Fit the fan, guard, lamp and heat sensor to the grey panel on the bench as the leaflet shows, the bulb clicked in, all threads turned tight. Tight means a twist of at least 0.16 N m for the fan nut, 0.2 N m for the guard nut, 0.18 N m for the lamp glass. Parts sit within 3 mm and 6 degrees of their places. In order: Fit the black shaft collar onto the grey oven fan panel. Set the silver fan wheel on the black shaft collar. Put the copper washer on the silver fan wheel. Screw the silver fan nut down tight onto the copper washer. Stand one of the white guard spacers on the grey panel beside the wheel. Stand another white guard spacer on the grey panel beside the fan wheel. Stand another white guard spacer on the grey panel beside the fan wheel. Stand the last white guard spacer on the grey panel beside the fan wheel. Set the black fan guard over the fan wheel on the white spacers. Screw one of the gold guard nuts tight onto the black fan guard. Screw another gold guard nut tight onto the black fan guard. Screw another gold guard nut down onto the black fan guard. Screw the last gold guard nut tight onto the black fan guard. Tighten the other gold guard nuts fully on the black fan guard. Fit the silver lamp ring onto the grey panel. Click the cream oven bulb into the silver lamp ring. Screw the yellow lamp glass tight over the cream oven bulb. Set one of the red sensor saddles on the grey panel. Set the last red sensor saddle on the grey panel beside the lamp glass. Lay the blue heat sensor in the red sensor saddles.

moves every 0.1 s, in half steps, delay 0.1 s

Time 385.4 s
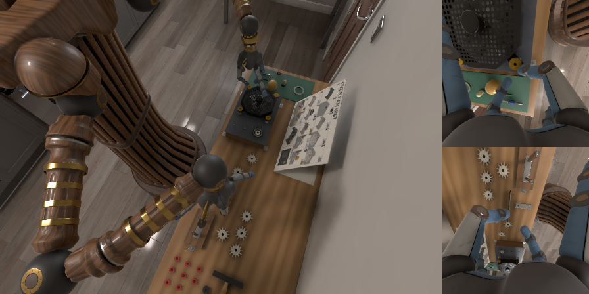C566 R498700293500600500451500587040t500470679i644500659m500530679r354500657e411642237 L542739450511596473408500461021t500517675i646500658m500476679r355500659e493639560

L454498474t500508504
L490498481t500511506
L510498480t500510505
L515500476t500505502
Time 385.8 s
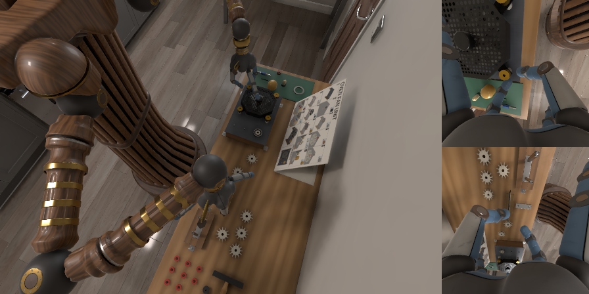C566 R498700293500600500451500587040t500470679i644500659m500530679r354500657e410642237 L534739445512596473408501460026t500519676i646500658m497474679r355500659e494641559

L514500473t500502501m505501500
L519500477m511500500
L541500494m515500501e514504490
L552502511m518500501
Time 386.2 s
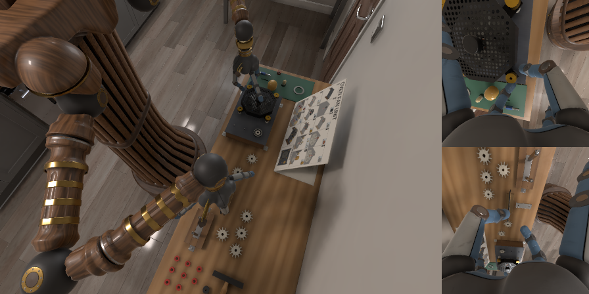C566 R498700293500600500451500587040t500470679i644500659m500530679r354500657e411642237 L538738442512596474408500460031t500524679i646500658m491474679r355500659e499642555

L532500518m507501500
L507498522m501500500
L498500529t500493497m499500500
L494502538t500491496m498500500
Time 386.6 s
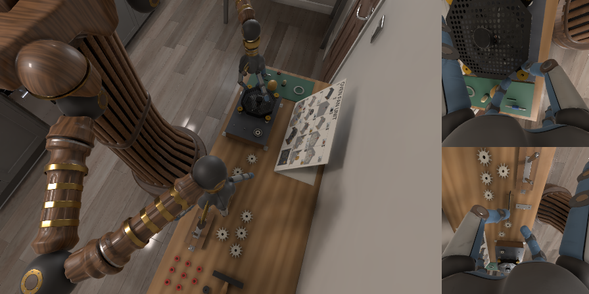C566 R498700292500600500451500587040t500470679i644500659m500530679r354500657e410642237 L543739443511595472408500461037t500532682i646500658m503475679r355500659e498641556

L497502542t500488495m498500500
L489500530t500486494
L456500498t500487494m499500500
L434500476t500494497
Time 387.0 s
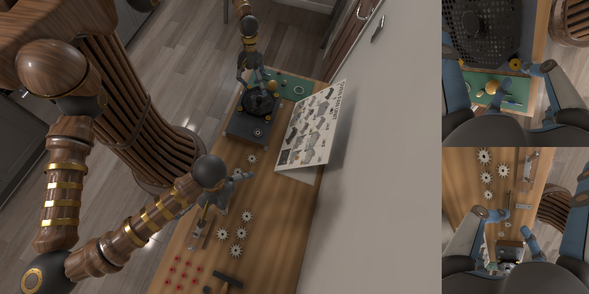C566 R498700293500600500451500587040t500470679i644500659m500530679r354500657e411642237 L540739450512595473408500461027t500522677i646500658m501475679r355500659e493640560

L457498473t500503501
L491498479t500505503
L510498480t500505503
L515500476
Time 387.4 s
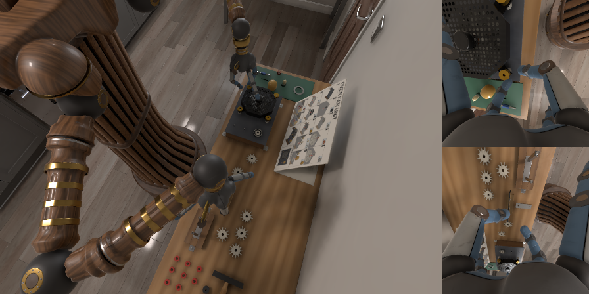C566 R498700293500600500451500587040t500470679i644500659m500530679r354500657e411642237 L534739445512596473408500460028t500523678i646500658m496475678r355500659e495642558

L514500473m505500501
L519500477t500501500m508500501
L540502496m512501501e512506490
L552502511m514501501
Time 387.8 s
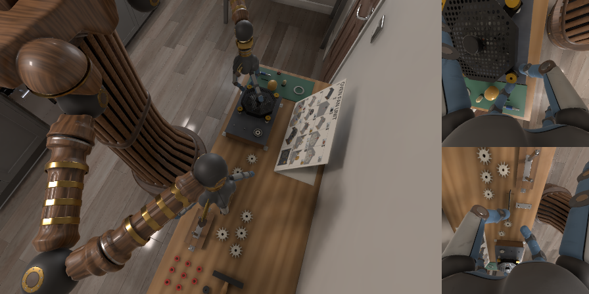C566 R498700293500600500451500587040t500470679i644500659m500530679r354500657e411642237 L537738442512596474408501460031t500524679i646500658m488474678r355500659e499642556

L531500520m508502500
L505498521t500497499m501501500
L497500531t500493498
L496502539t500491497
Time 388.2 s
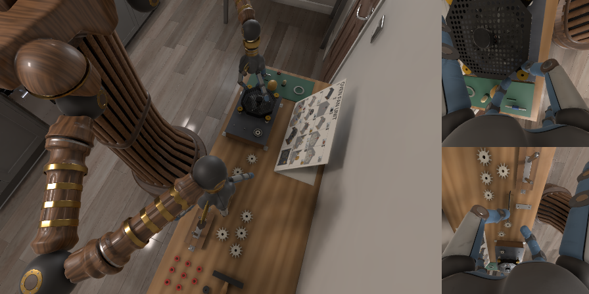C566 R498700292500600500451500587040t500470679i644500659m500530679r354500657e410642237 L543739443511595472408499461037t500531681i646500658m502475679r355500659e499642556

L497502542t500488495m499500499
L489502530t500486494
L456500498t500487494m499500500
L435498474
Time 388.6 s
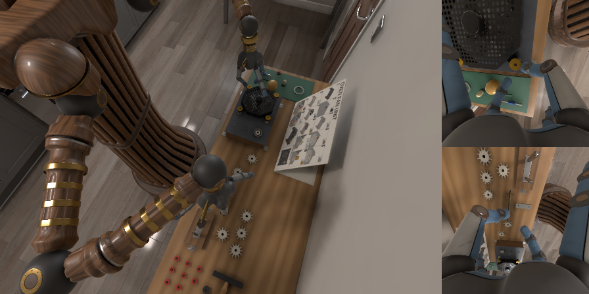C566 R498700293500600500451500587040t500470679i644500659m500530679r354500657e410642237 L541739450512596473408500461029t500524679i646500658m501476679r355500659e493640560

L455498472t500502501
L490498481t500505503
L511498481t500505503
L516500480
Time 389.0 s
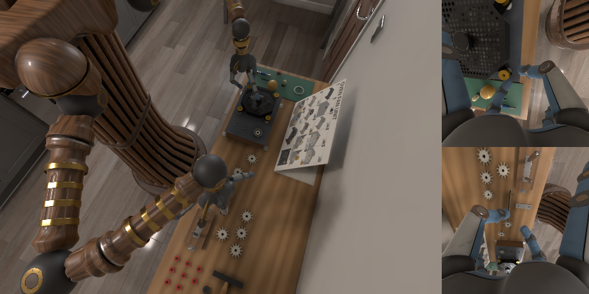C566 R498700293500600500451500587040t500470679i644500659m500530679r354500657e410642237 L534739445512596473408500460028t500523678i646500658m495475679r355500659e495642558

L510500485m505500500
Lt500501500m511499501
Lm513499501
Lm515499501
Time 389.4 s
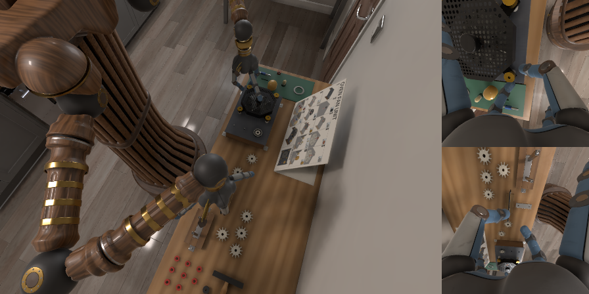C566 R498700293500600500451500587040t500470679i644500659m500530679r354500657e411642237 L536739443512596474408500460029t500524679i646500658m490475678r355500659e497642557

Lm516500501
Lm517501501
L502502484m517501500
L511502476m518502500
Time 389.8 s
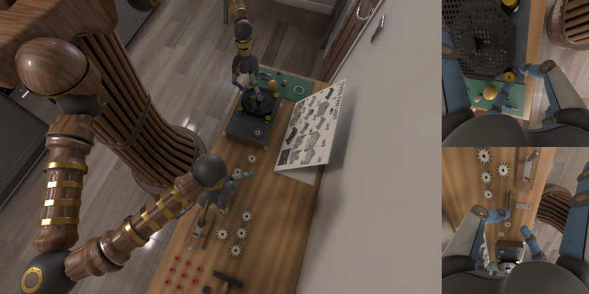C566 R498700293500600500451500587040t500470679i644500659m500530679r354500657e411642237 L536739443512596474408501460031t500525679i646500658m492474679r355500659e497642557

L535502487m520502500
L551502506m516506498e505502498
L538498518m507502499
L512496519m507497501
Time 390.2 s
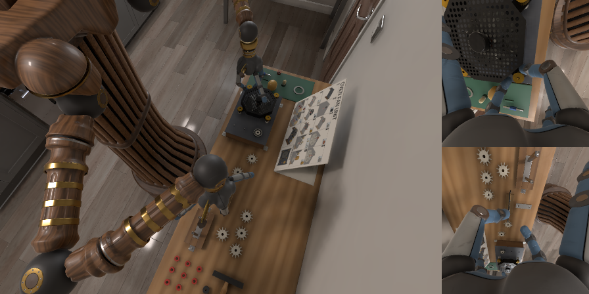C566 R498700292500600500451500587040t500470679i644500659m500530679r354500657e410642237 L543739442511596473408500460030t500530681i646500658m503480677r355500659e499642555

L501498526t500493498m506495502
L498500533t500490496m505495502
L499500538t500488495m496497501
L494500532t500486494m492499500
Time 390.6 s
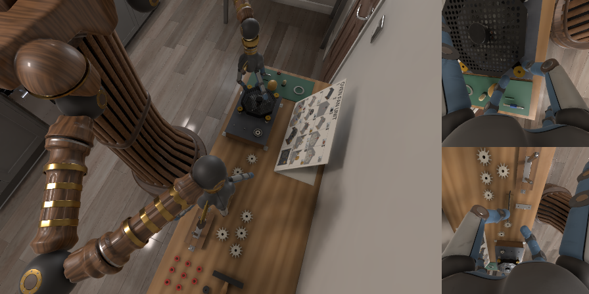C566 R498700292500600500451500587040t500470679i644500659m500530679r354500657e410642237 L542739446511596473408499461037t500533682i646500658m509476679r355500659e496641557

L464500506t500486494m492500500
L435500480t500490495m495500500
L450498475t500501500
L486498480t500505503
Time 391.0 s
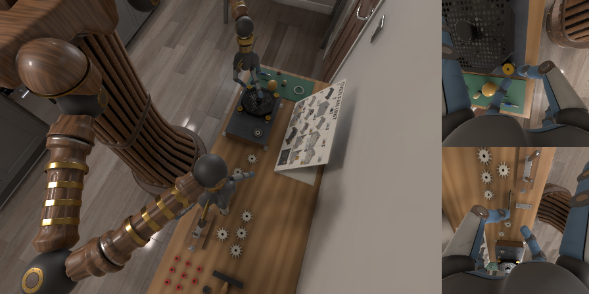C566 R498700293500600500451500587040t500470679i644500659m500530679r354500657e411642237 L535739447512595473408500461024t500519676i646500658m501475679r355500659e492642560

L510498480t500506503
L515500478
L514500473m505501500
L514500475498500499500m511500501
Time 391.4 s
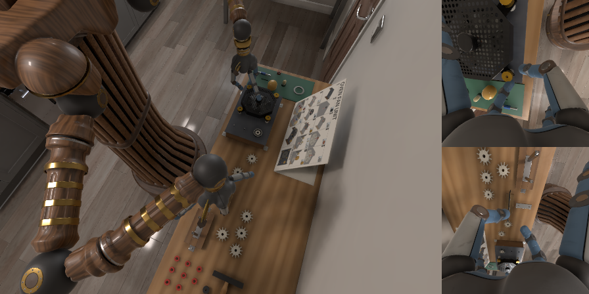C566 R498700293500600500451500587040t500470679i644500659m500530679r354500657e411642237 L535739443512596474408500460028t500524679i646500658m489476677r355500659e497643557

L519502490494492498500m516499502
L524502505491484497500m520498503
L515502506489478494500m520497503
L502502505489478494500m512498501
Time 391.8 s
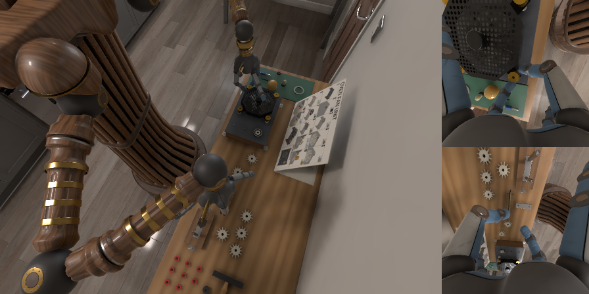C566 R498700293500600500451500587040t500470679i644500659m500530679r354500657e411642237 L539739443515595472411500454029t500524679i646500658m496476678r355500659e496645557

L495500507489478494500m499500500
L495500509489478494500m494500499
L494500504493486495500
Lm497500500
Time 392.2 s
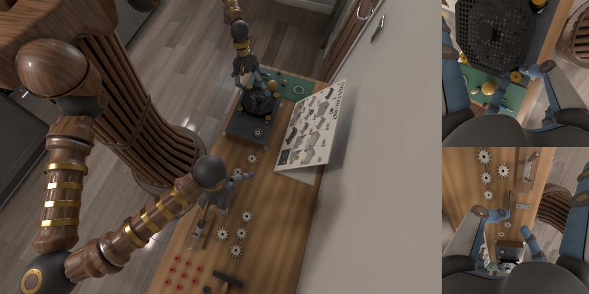C566 R498700292500600500451500587040t500470679i644500659m500530679r354500657e410642237 L540739443524592468421500439030t500524679i646500658m503475679r355500659e488653561

hold
Lt500498500m500502500
L499498502t500496500m500505500
Lt500496500m500505500
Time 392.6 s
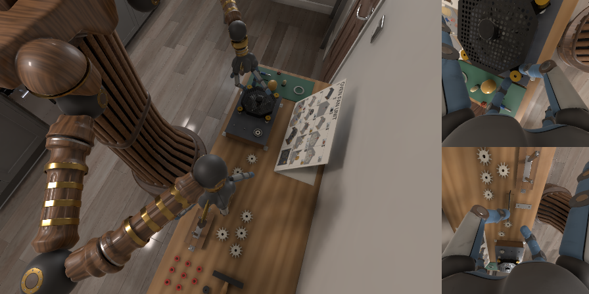C566 R498700293500600500451500587040t500470679i644500659m500530679r354500657e410642237 L540739443525591468422500438029t500524679i646500658m500475679r355500659e486654562

Lt500501500m500505500
Lt500501500m500506500
Lm500503500
Lt500489495i498500501m500513492r501500500
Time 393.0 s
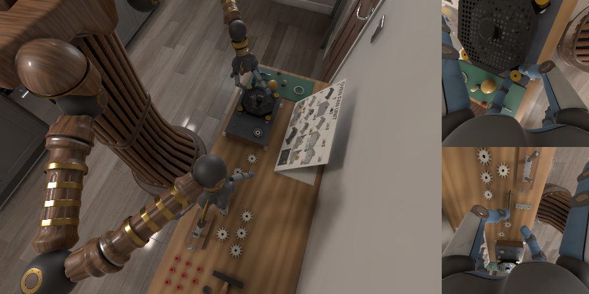C566 R498700293500600500451500587040t500470679i644500659m500530679r354500657e410642237 L540739443526591468422500438024t500524679i646500658m500481680r355500659e486654562

Lt500481490i494500505m500523484r504500504
L496500500500502500500t500484491i492500506m499520487r508500507
L497498501500510500500t500485492i492500506m499520488r508500506
L499498502500520500500t500485492i492500506m499521487r508500506e506480502
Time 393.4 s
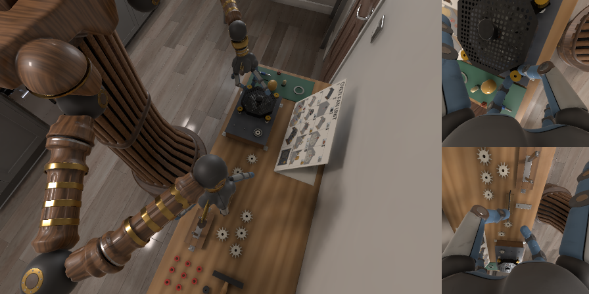C566 R498700293500600500451500587040t500470679i644500659m500530679r354500657e410642237 L540739443525591467421500439019t500521678i639500663m501482678r362500664e486654562

L499498502500526500500t500483491i492500506m499525485r507500505
L499498502500528500500t500480489i492500505m500528482r507500505
L499498502500528500500t500478487i492500505m501531479
L499498502500528500500t500476485i492500505m503533476
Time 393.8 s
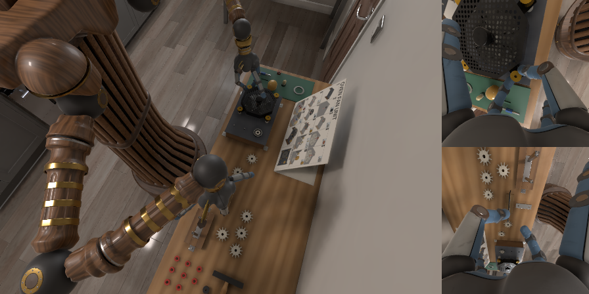C566 R498700293500600500451500587040t500470679i644500659m500530679r354500657e410642237 L540739443517591463409500458018t500521678i629500670m498483678r371500671e489646562

L499498502500526500500i492500505r500499500
L499498502500526500500i491500505r499500499
L499498502500528500500i494500503m504532477
L499498502500528500500
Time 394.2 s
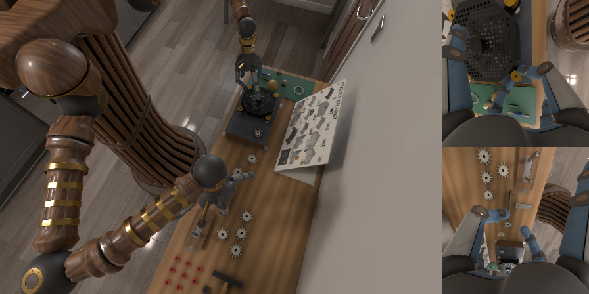C566 R498700293500600500451500587040t500470679i644500659m500530679r354500657e410642237 L540739443509591460403500477017t500520678i619500676m497483677r372500671e492640560

L499498502500528500500t500475484i497500501m505532477r503500502
L499498502500526500500
L497498501500516500500
Lt499475484i499500500m506532478
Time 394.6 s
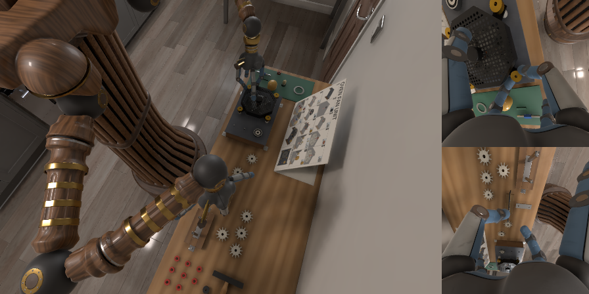C566 R498700293500600500451500587040t500470679i644500659m500530679r354500657e410642237 L540739443503591459400500494017t500520678i616500677m497483677r374500673e495637559

hold
Lt499475484m507532478r499500499
L497498501500498500500t499481489m504525485
L497498501500494500500t500493497m502509496r499500500
L497498503500486500500t500501500m500499500
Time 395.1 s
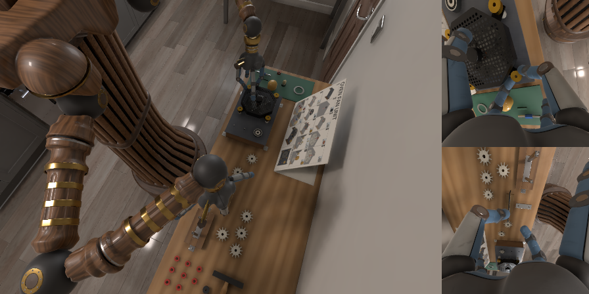C566 R498700293500600500451500587040t500470679i644500659m500530679r354500657e410642237 L540739443503591459400500494017t500520678i616500677m497483677r374500673e495637559

L495498502500470500500t500501500r501500501
L495500502500458500500t500501499m500499499
L495500502500452500500t500502499m500499499e479542509
L494498500500452500500t500502499m499498499
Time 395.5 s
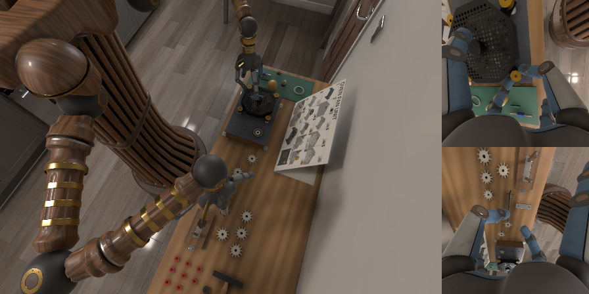C566 R498700293500600500451500587040t500470679i644500659m500530679r354500657e410642237 L540739443513591461405500469023t500523679i616500677m498480678r374500673e490642561

L494498500500452500500
L496500500500454500500t500498501i530500481m502498501r479500484
L496498499501472498500t500497501m503497502
L498498499501490498500t500496501
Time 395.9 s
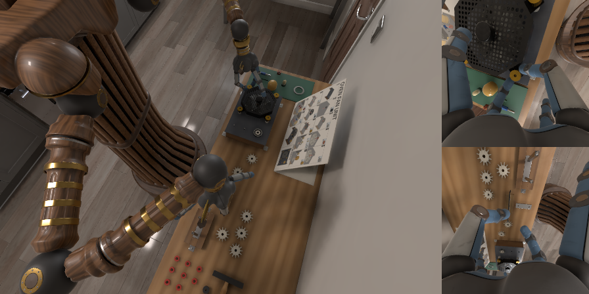C566 R498700293500600500451500587040t500470679i644500659m500530679r354500657e410642237 L540739444524591467419499441026t500524678i621500674m497479677r372500671e487651562

Lt500495500r493500494
Lt500498499m500501499
Lt500490494i498500502m500515492r502500501
Lt500481488i492500506m500528483r505500505
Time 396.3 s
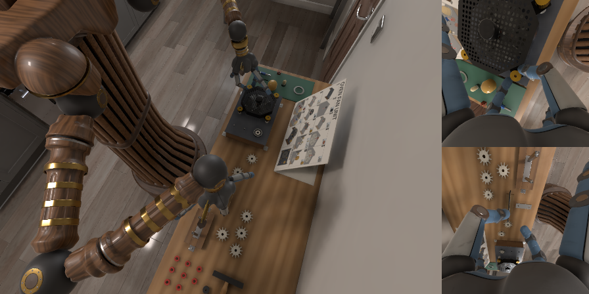C566 R498700293500600500451500587040t500470679i644500659m500530679r354500657e410642237 L539739443526591468422500437024t500521679i645500658m500477678r354500658e487653562

Lt500475483m500533477r508500507
L499498504500502500500t500476484i492500506m500531479r508500506
L499498504500512500500i492500506m501530480r508500506
L499498504500522500500i492500505r508500506
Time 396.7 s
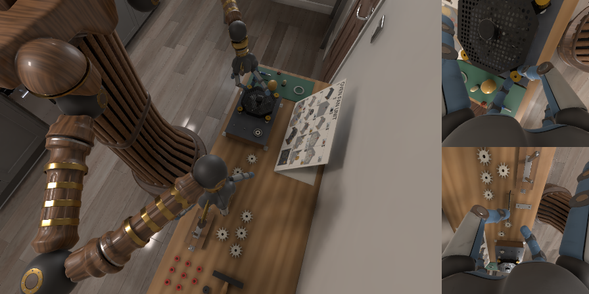C566 R498700293500600500451500587040t500470679i644500659m500530679r354500657e410642237 L540739443525591468422500438018t500519678i637500664m499482676r361500664e487652562

L499498504500526500500i492500505r508500505
L500498504500528500500i492500505r508500505
L501498503500530500500i492500505m502530480r507500504
L501498503500528500500i491500505r508500504
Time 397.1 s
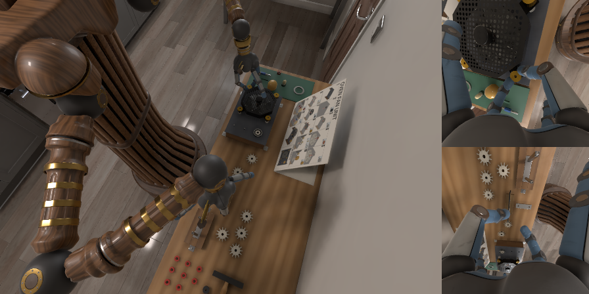C566 R498700293500600500451500587040t500470679i644500659m500530679r354500657e410642237 L540739443519591464412500453018t500519678i628500670m498482676r372500671e489646562

L501498503500528500500i491500504m504529480r507500504
L500498504500528500500i493500503r506500503
L499498504500528500500r506500503
L499498502500530500500
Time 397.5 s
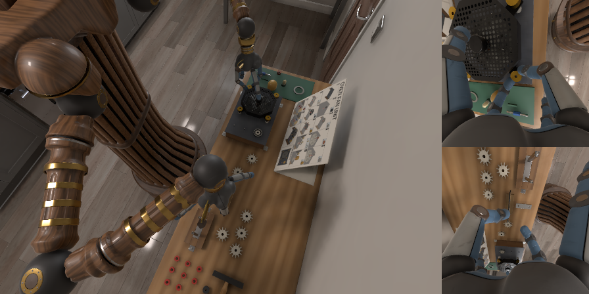C566 R498700293500600500451500587040t500470679i644500659m500530679r354500657e410642237 L540739443512591461404500472018t500520678i618500676m497483676r379500675e492639560

L499498502500530500500
L499498502500526500500
L499498502499518502500t499476485i499500501m507529481r501500500
hold
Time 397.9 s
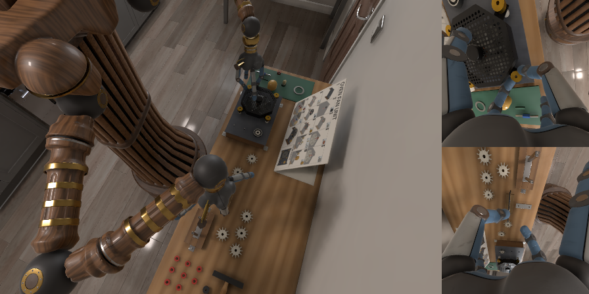C566 R498700293500600500451500587040t500470679i644500659m500530679r354500657e410642237 L540739443504591459400501491018t500520678i616500676m496483676r383500677e495635558

L499498504500502500500
Lt499475484m509529481
hold
Lt499481488m507522486
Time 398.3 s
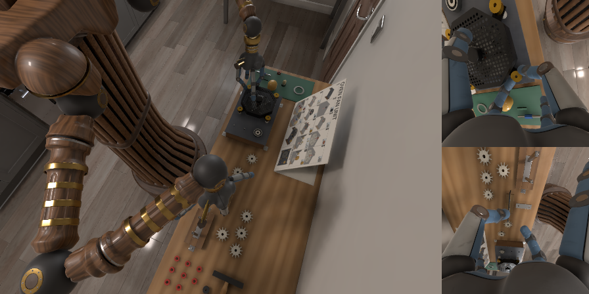C566 R498700293500600500451500587040t500470679i644500659m500530679r354500657e410642237 L540739443503591459400500494018t500520678i616500677m496483676r384500677e496634558

L497500503500496500500t500493497m503508496
L497498503500486500500t500501500m499500500
L495498502500472500500t500501500m500499500e489516507
L495500502500458500500t500501499m499498500
